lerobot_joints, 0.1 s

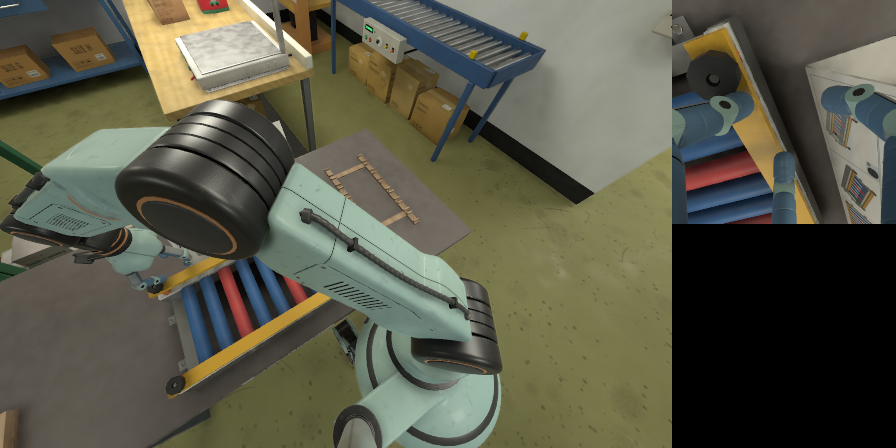R joints -48 39 75 -11 61 100, 402 433 114, 4 -3 -100, 67 -74 5, 56, tips 0 -32 145, 33 19 147, -33 19 147. Torso joints 264. Base. Head -31 60. Camera 31 175 645, 43 -25 -87, -51 -86 0
{"j1.pos": -47.8, "j2.pos": 38.5, "j3.pos": 74.6, "j4.pos": -10.6, "j5.pos": 61.3, "j6.pos": 100.2, "grip.pos": 40, "thumb_x.pos": 0.0, "thumb_y.pos": -32.2, "thumb_z.pos": 145.3, "index_x.pos": 33.1, "index_y.pos": 18.8, "index_z.pos": 146.6, "middle_x.pos": -32.8, "middle_y.pos": 19.2, "middle_z.pos": 146.7, "t1.pos": 263.6, "forward.pos": 0.0, "left.pos": 0.0, "turn_left.pos": 0.0, "pan.pos": -30.9, "tilt.pos": 60.1}

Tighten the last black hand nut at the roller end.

{"j1.pos": -49.2, "j2.pos": 37.3, "j3.pos": 77.3, "j4.pos": -10.9, "j5.pos": 60.3, "j6.pos": 101.9, "grip.pos": 42, "thumb_x.pos": 0.0, "thumb_y.pos": -38.0, "thumb_z.pos": 146.4, "index_x.pos": 33.2, "index_y.pos": 18.7, "index_z.pos": 146.7, "middle_x.pos": -32.3, "middle_y.pos": 19.0, "middle_z.pos": 146.9, "t1.pos": 263.5, "forward.pos": 0.0, "left.pos": 0.1, "turn_left.pos": 0.0, "pan.pos": -30.8, "tilt.pos": 60.1}
